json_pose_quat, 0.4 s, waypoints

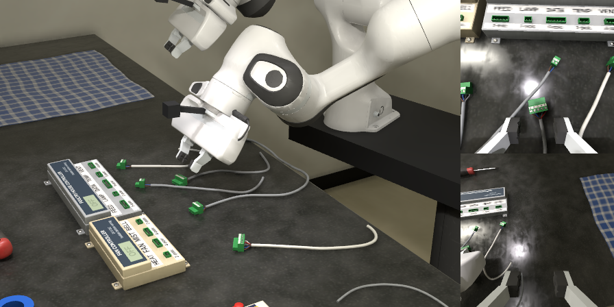R 623 -380 198, 66 -25 -71, -36 -93 0, 36. L 741 -180 45, 61 -11 -78, -17 -99 0, 36. Camera 1434 773 598, -58 -70 -42, -76 65 -2
{"right": {"position": [0.623, -0.380, 0.198], "rotation": [0.069, 0.909, -0.168, 0.375], "gripper": 0.036}, "left": {"position": [0.741, -0.180, 0.045], "rotation": [0.028, 0.941, -0.081, 0.328], "gripper": 0.036}}

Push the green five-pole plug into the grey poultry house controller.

{"left": {"position": [0.762, -0.184, 0.021], "rotation": [0.028, 0.941, -0.080, 0.327]}}
